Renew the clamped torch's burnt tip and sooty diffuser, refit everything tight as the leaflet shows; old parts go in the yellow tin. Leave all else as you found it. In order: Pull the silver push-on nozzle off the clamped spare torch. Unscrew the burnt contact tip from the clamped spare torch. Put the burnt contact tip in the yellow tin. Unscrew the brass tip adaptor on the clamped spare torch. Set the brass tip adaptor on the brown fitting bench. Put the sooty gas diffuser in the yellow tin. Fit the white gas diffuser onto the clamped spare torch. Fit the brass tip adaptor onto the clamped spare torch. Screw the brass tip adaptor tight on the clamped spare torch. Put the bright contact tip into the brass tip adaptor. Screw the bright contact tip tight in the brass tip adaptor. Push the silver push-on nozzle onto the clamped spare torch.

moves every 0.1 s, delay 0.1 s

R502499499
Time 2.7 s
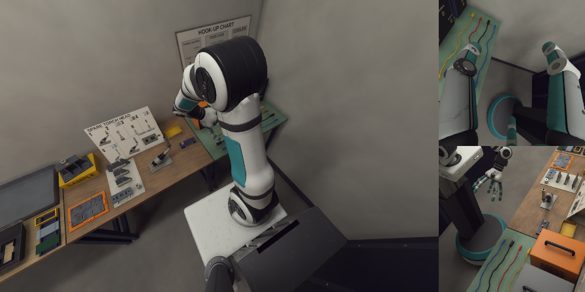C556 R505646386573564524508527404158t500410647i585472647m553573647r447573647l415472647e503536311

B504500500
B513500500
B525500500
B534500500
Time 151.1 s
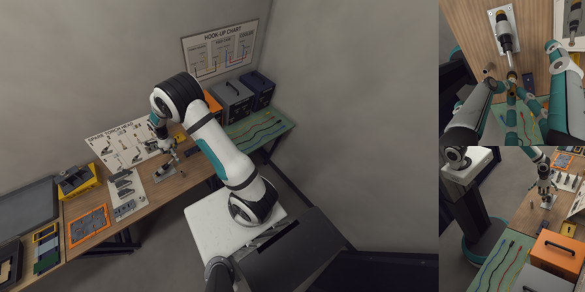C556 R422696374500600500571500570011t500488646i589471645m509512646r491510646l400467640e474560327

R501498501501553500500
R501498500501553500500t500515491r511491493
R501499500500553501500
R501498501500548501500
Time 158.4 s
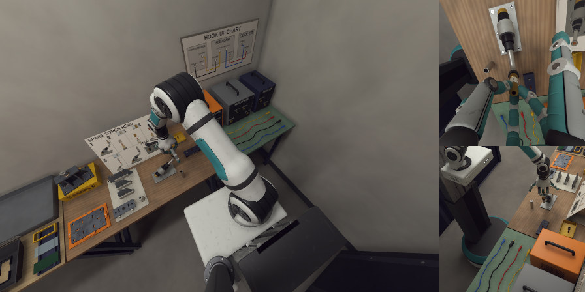C556 R423697374501600500562500579010t500489645i600468640m514509646r499511645l411471645e474560327

Rt501525481m477483482r503478487
Rt502525481
R501499500500500500500t502525481m477484482r503478487
Rt502525481r502478487
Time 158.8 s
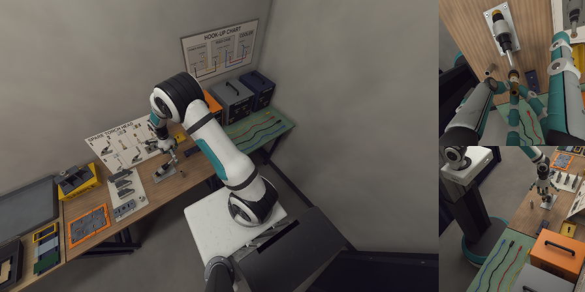C556 R423697374501600500565500576009t500489645i600468640m513509646r498511645l411471645e474560327

Rt502525481m476484482
Rt503525481m476484481
Rt503525481m475484481r501478487
R502499499500500500500t503525481
Rt503525481
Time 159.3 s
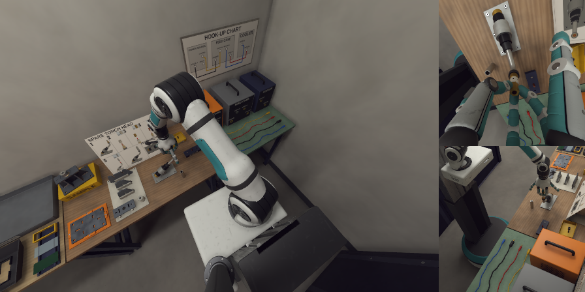C556 R423697373501600499564500577009t500489645i600468640m513510646r498510644l411471645e474560327

Rt503525481m475484481
Rt504525481
R500498500t502517489m484486488r504489493
R499498503501502501500t501503499m496495498r505510504
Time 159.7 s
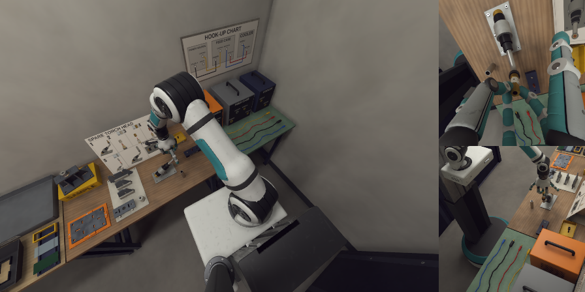C556 R423697373501600500564500577008t500491644i600468640m512512646r492496639l411471645e475559327

R498497505t500497501m500498500r503514506
Rt500497500m500499499r502514505
Rm500499499
Rt500500499m501500499r504505500
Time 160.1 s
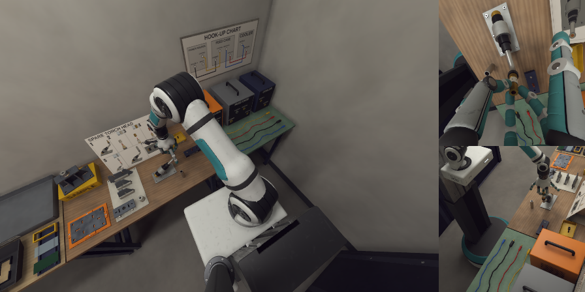C556 R422696374501600500565499576014t500485646i600468640m513511646r490508645l411471645e474560327

R500495502t500499499m503503500r505505499
R501485500501500502500t500493499i505498496m503507500r499508499l490497495
R505477503503500503500t500491500i509497493m501507501r495508500l484495491
R515479512507499507500t500493501i510497492m499505501r493505501l487496492
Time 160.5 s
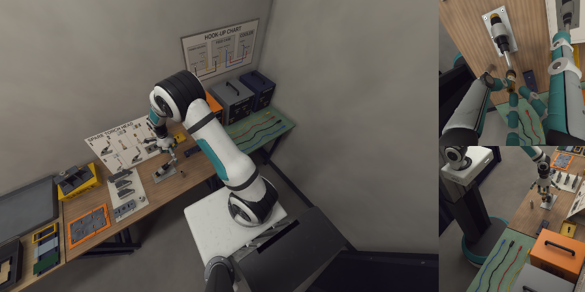C556 R422693374499600501565500576023t500481645i602467639m515515646r493516645l406470643e476558326

R524486523511494509500t500498501r495501501l488496491
R531494531515482509500i505498495m499501500l490497492
R534500534518471506500l492497494
R533504533518466500500i503499497r500500501
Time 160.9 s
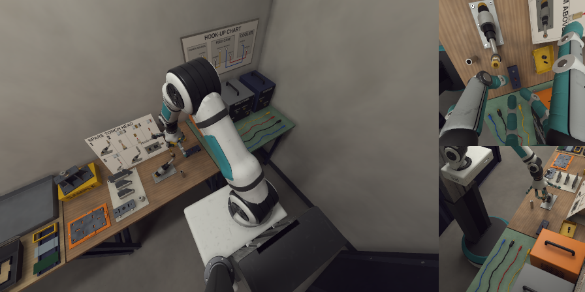C556 R432688386485597517550492586030t500477646i610464632m514519647r487519646l390465632e485550325

R530506531516464494500
R527511528513463490500l500500499
R525516527510462487500
R520522523507461486500i503499497l497499497
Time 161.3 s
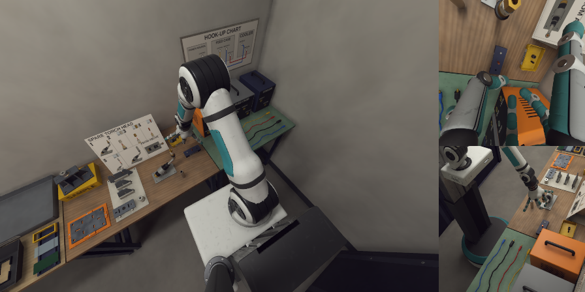C556 R444692399481594528498471596030t500477646i611464631m514519647r487519647l390464631e490551330

R515529518506461486500l498499498
R508535512504461486500
R502538507502461487500l497499497
R498541503498461487500
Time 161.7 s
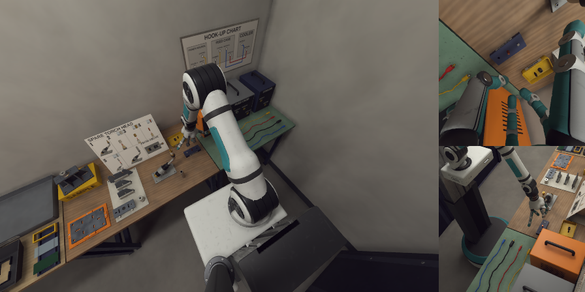C556 R448706406485596525440471574030t500477646i611464631m514519647r487519647l390464632e489560339

R495542500495461486500
R493545497491464487500l497499497
R493545496490469489500
R495537497491482493500
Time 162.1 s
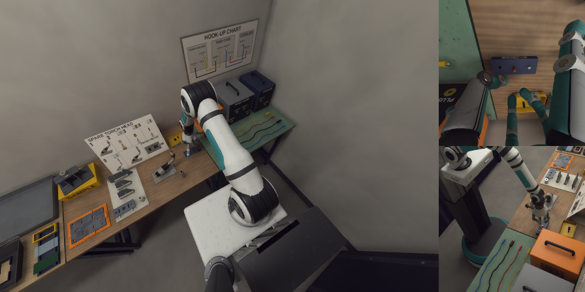C556 R446725406495599509406492532030t500477646i611464630m514519647r487519647l389464631e483578348

R498525499494494496500
R500512499497499498500
R501503499
hold
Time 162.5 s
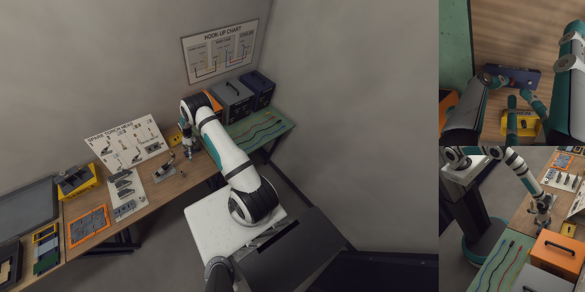C556 R445735405500600500402500522030t500477646i611464630m514519647r487519647l389464631e479591352

hold
hold
R501507500t500503500i501500499m498497500r502496500l498500498
R501515501t500505500m497496500r503495500
R501517500t500505500m497496500
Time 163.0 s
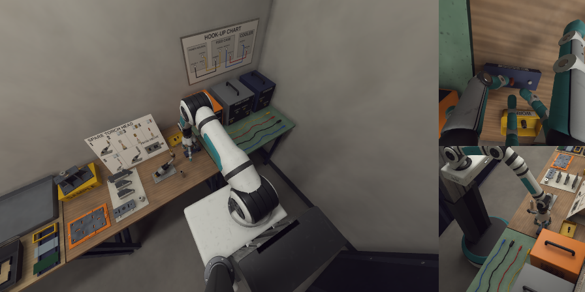C556 R445736405500600501402500522029t500478647i611464631m514518647r487518647l389464631e479592352

R501513500t500505500i502499498m497496500r504495499l498499498
Rt500505500m497496500r504495500
R502501499t500505500m497496500r503495500
Rt500505500m496496500r503495500
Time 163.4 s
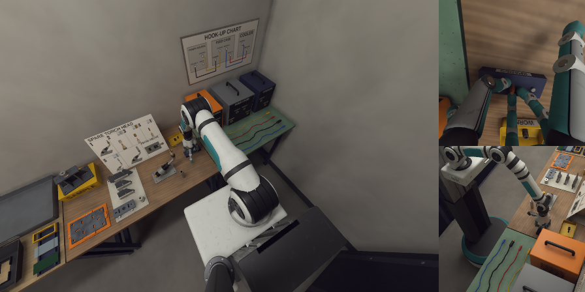C556 R445742405500600500402500522016t500484647i611464631m510513647r491512647l389464631e478597353

Rt500505500m496496500r504495500
R501499500t500505500m496495500r504495500
Rt500500499m496495499r501499499
Rt500505497m497496497r503496497l499500499
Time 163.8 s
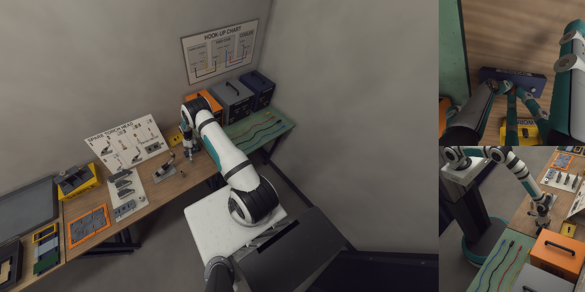C556 R445742406500600501402500522007t500489648i612464630m507510648r494508648l389464630e478597353

Rt500511494i498501501m495493494r506492494l501501501
Rt500515492i495502504m494491493r508490493l505502504
Rt500511494i493502506m495493495r507492494l507502506
Ri494502504l506502505
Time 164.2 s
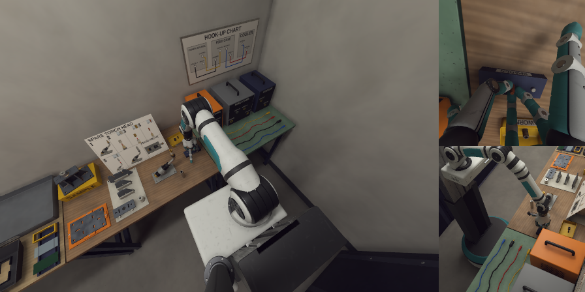C556 R445742405500600501402500522005t500490647i606466635m507509647r494508647l394466635e478597353

Ri497501503r506491494l504501503
R501497499i498501502m494492494l503501502
R501485499501497501500
R501471499503492502500
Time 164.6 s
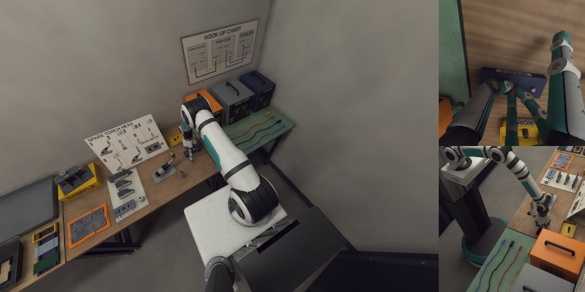C556 R445742405500600501402500522005t500490647i601467639m507509647r494508647l399467639e478597353

R500458497508480504500t500511493i499500500l503501502
R499452495513469505500r507490493l504501502
R498452492515464504500t500512493m493491494
R497456491514462501500t500514492m493490493r508489492l503501502
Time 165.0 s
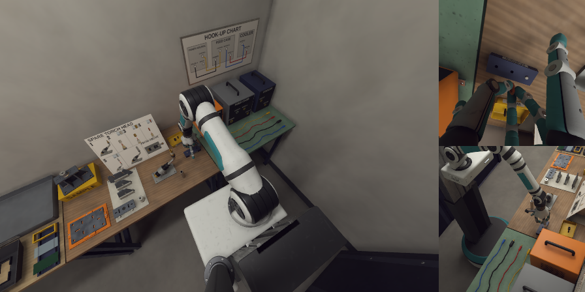C556 R444726405493599511400494493005t500490647i597469642m507509647r494508647l402468641e481580348

R495460490512461498500t500514491m492489492r508488491l504501502
R493462489511461496500
R492464486510461494500l502501501
R491466484509461493500l502501501
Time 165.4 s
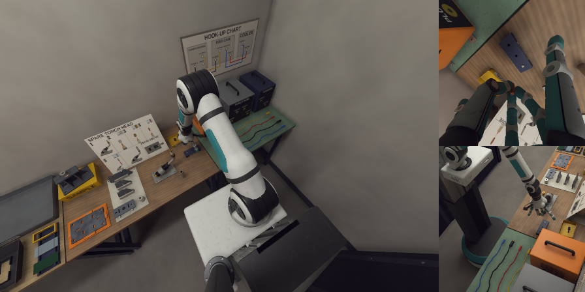C556 R441706400483596524425504434004t500490646i595469643m506509647r494507647l407470644e485560337

R489467483509461492500
R488468481508460492500
R486470479506461491500
R484472476503461489500l502500501
